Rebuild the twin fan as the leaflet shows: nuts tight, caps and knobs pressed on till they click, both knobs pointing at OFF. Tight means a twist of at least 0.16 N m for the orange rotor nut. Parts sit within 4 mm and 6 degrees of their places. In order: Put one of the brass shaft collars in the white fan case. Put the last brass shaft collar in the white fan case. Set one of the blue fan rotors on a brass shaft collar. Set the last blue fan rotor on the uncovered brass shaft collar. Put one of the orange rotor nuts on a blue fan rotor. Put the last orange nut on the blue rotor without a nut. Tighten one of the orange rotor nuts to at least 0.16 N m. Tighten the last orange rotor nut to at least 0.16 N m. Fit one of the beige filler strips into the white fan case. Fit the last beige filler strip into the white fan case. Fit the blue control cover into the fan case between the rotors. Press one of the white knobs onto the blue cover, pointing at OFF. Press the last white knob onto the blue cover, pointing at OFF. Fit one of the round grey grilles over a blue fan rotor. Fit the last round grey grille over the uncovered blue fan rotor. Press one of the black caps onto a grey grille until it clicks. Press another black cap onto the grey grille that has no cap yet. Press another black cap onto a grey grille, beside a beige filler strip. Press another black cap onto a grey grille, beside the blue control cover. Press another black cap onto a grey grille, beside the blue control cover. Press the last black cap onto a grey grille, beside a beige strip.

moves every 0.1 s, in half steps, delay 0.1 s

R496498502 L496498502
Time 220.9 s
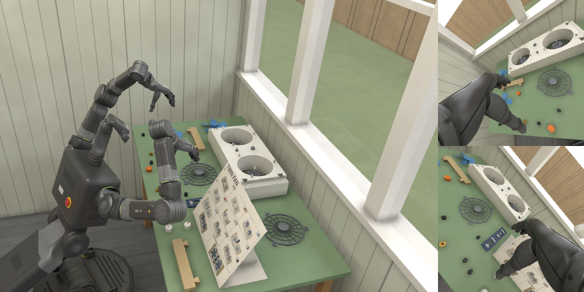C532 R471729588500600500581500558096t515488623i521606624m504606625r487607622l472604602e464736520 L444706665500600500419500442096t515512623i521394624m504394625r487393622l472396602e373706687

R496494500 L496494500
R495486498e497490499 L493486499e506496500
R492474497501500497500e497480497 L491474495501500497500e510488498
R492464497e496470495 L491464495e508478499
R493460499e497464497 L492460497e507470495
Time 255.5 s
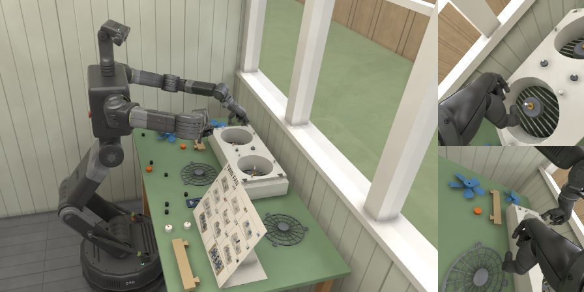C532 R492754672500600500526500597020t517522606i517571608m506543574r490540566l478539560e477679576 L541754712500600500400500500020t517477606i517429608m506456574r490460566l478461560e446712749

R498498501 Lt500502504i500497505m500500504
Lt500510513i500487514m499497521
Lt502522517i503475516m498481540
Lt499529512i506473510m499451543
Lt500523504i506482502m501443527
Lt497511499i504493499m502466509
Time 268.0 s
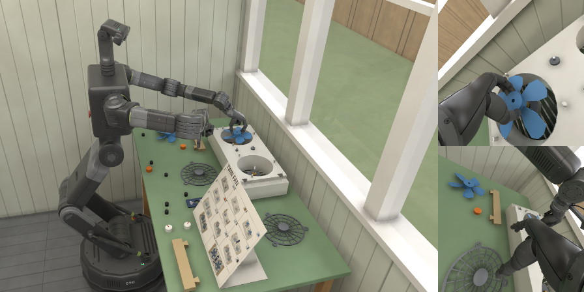C532 R492754672500600500526500597096t515488623i523606624m506606625r490540566l478539560e477678576 L541763712500600500404500472039t516482624i523427625m506428625r490457556l478458551e447716742

L499504498
L497502499
L496502502
L497502503
L496506502
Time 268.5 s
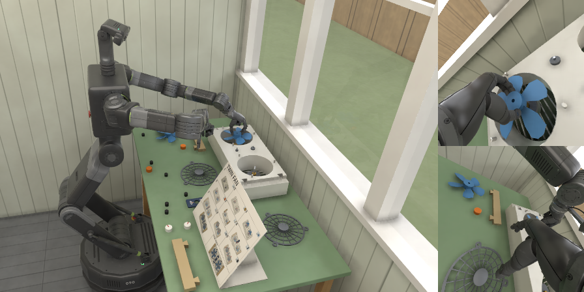C532 R492754672500600500526500597096t515488623i523606624m506606625r490540566l478539560e477678576 L541764712500600501404500471039t516482624i523427625m506428625r490457556l478458551e447716741

L498510501
L498508501
hold
hold
L496500502
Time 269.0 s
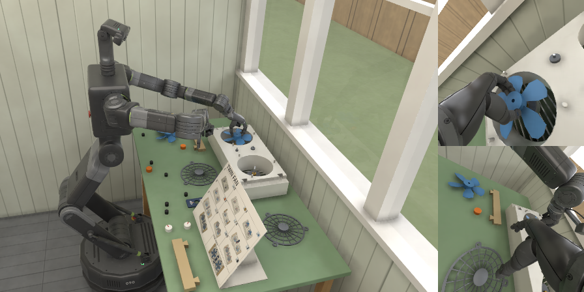C532 R492754672500600500526500597096t515488623i523606624m506606625r490540566l478539560e477678576 L541766712500600501404500471039t516482624i523427625m506428625r490457556l478458551e447717741

L496506502t501476495i500512498
L496516502
L498524501
L498528501
L496536502e499508492
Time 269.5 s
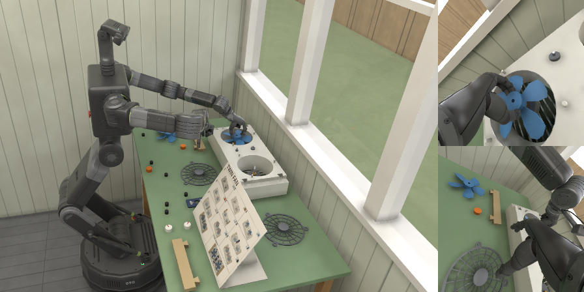C532 R492754672500600500526500597096t515488623i523606624m506606625r490540566l478539560e477678576 L541768712501600501404501471039t515482624i525428626m506429625r490457556l478458551e446718740

L496538502
L499522503
L498506501
L496502502
L496500502
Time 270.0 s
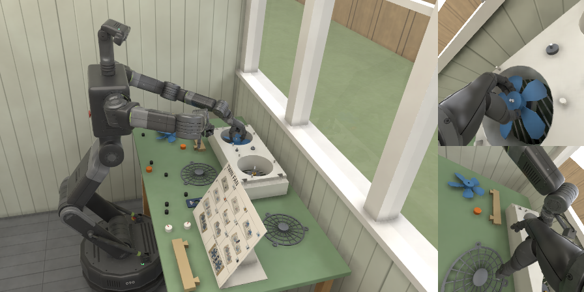C532 R492755672500600500526500597096t515488623i523606624m506606625r490540566l478539560e477678576 L541774712500600501404500471038t515482625i525428626m506428625r490457556l478458551e446719739

hold
hold
hold
hold
Lt501488498i499505499m500505499
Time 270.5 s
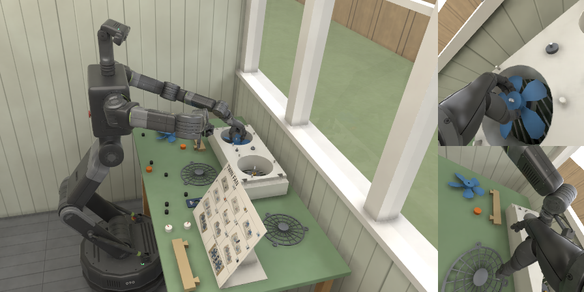C532 R492754672500600500526500597096t515488623i523606624m506606625r490540566l478539560e477678576 L541775712500600501404500471038t515482625i525428626m506428625r490457556l478458551e446720739

Lt500501500i500501500m500501500
Li500499500m500499500
Lt500501500i500498500m500498500
Lt500501500i500498500m500498500
Lt500502500i500497500m500497500
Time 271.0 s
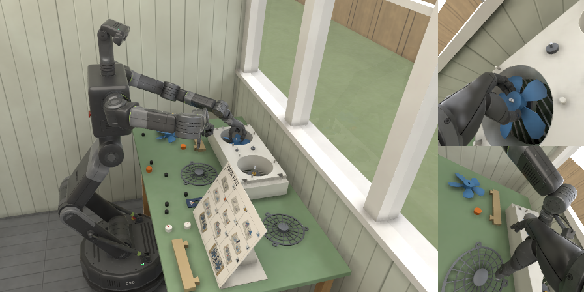C532 R492754672500600500526500597096t515488623i523606624m506606625r490540566l478539560e477678576 L541775712500600501404500471042t516484625i526426626m506427625r490457556l478458551e446720739

Lt500507500i499491500m500492500r500501502l501502502
Lm500492500r500502506l500501503
Lt500503500r500501505l501502506
R496498502t500502501i500498501m500498500 Li499498500r500501503l500501504
R491500510500498500500t500507501i500492501m500492500 L498488501m500499500r500500502l500500503
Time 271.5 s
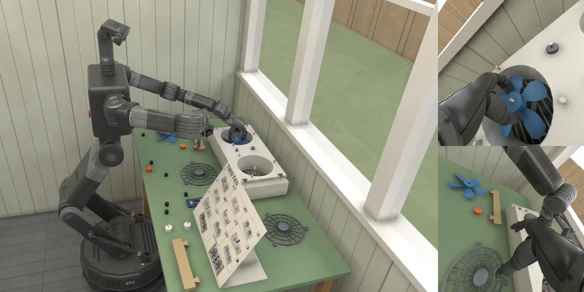C532 R492754672500600500526500597096t515488623i523606624m506606625r490540566l478539560e477678576 L541775712500600501404500471058t515490625i525417626m506418625r490459561l479460556e446720739

R483504522500496500500t499512501i500489501m500488500 L496476502r500500502l500500502
R472510542500494500500t499513501i500488500m500488500 L494454502500502500500
R458514561500492500500i501489500m500488500 L492438506500504500500r500500502l500500501
R443520582500490500500i501491500m500494500 L482418508499512498500l500500501
R432524598500488500500t500503498i500496500m500495500 L466408512500520500500r500500502e489472561
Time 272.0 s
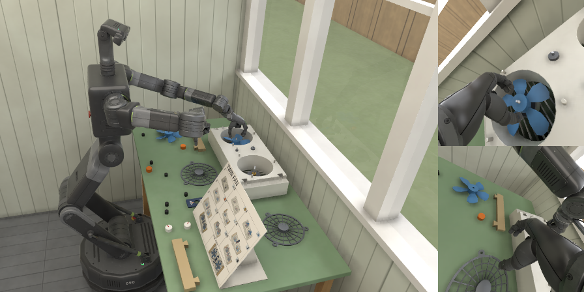C532 R486757681500600500521500598070t515504626i524588626m506589625r490540566l478539560e480680582 L540766712500600501404501473058t515490625i524417626m506417625r490459564l478460559e446717742

R427528606500486500500t500497500i499500500m500498500 L446406521500532500500r500501501e476472582
R426528609499486498500t500503500i500497500m500495500r500500499l501501499 L431410527500542500500r500501501e464474591
R426528609501486497500i500499500m500498500r500500501l501500500 L417414530498550501500
R426528609502486499500t500502500r500500501e499534617 L411418531499554503500
R427526606502486499500t500503500 L409420532499558503500
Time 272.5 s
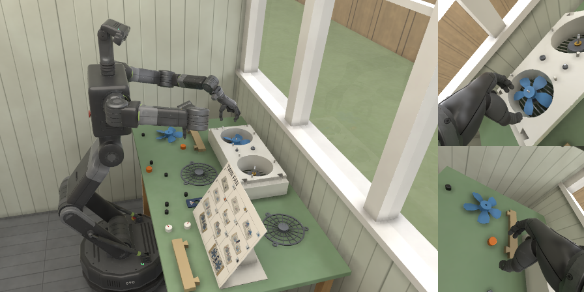C532 R469764707500600499509501600063t515507625i524584626m506584625r490540566l479539559e485688609 L525744718502600501400502504058t515490625i524417626m506417625r490460566l478460559e439712762

R427526606502486499500t500501500i500499500m500499500 L409422532499558503500
R427528606502486499500t501505500i500497500m500497500r500500498l500501498 L407420530499558503500
R430528603502486499500t500501500i500500499m500501500r500499500l500501500e463554604 L408422530499558503500
R435528592502486499500t500502500i500499500m500499500r499500500e457580583 L416426527499554503500
R444530578500488500500t500500499i500502500m500502500r500500501l500500501e452594561 L427436522499548503500
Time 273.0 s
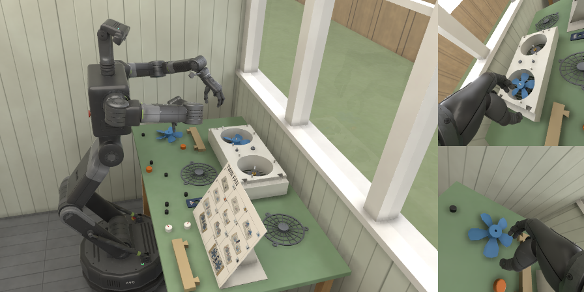C532 R451772734500600500497500600059t515510625i524583625m506583625r490540566l479540559e480698637 L503725726501600500414501551058t515490625i524417626m506417625r490460566l478460559e425705780

R462528555m500501500e454584541 L443448515499536503500
R476524536502496499500t500499500e463564526 L458460509499528503500
R487514516e479538513 L476478504499516503500
hold
hold
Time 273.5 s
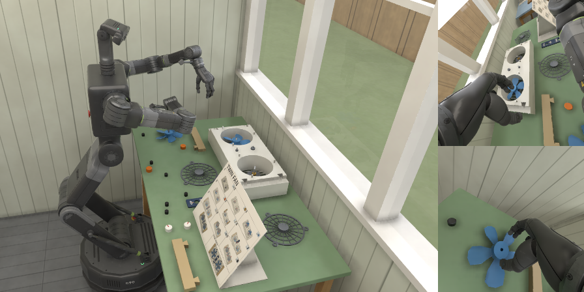C532 R443778745500600500492500600060t515509625i524584625m506584625r490540566l479540560e470715648 L492716729500600500429500570058t515490625i524417626m506417625r490460566l478460559e418701785

L499496498500500500500
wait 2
L498498496
R500498496 L500500494
R502498495
hold
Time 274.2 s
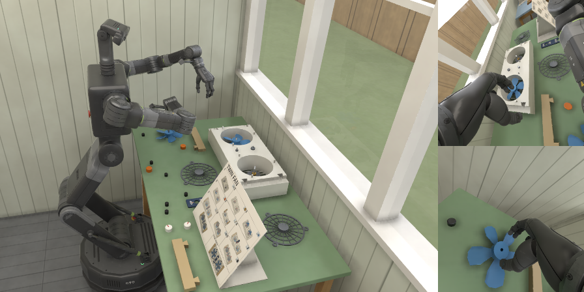C532 R444778745500600500492500600060t515509625i524584625m506584625r490540566l479540559e470716647 L492715729500600500429500570058t515490625i524417626m506417625r490460566l478460559e418701785

R498498496
hold
hold
R498508496500498500500
R498520494e490526496
R498530494e482542492
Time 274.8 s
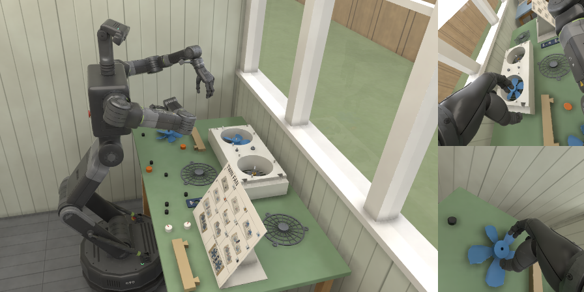C532 R444778745500600500492500600060t515509625i524584625m506584625r490540566l479540559e470716647 L492716729500600500429500570058t515490625i524417626m506417625r490460566l478460559e419701785

R498532496e477550492
R499528498e480542493
R499524498e483532496
R499514498e486524497
R498508496e488520498 L498496496
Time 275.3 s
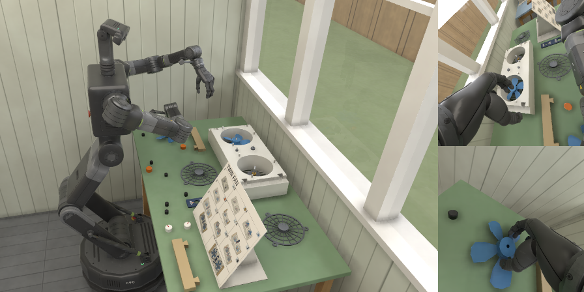C532 R444786744500600500491500600060t515509625i524584625m506584625r490540566l479540560e466726645 L492716729500600500429500570058t515490625i524417626m506417625r490460566l478460559e419701785

R498504496
hold
hold
hold
Re496506502
hold
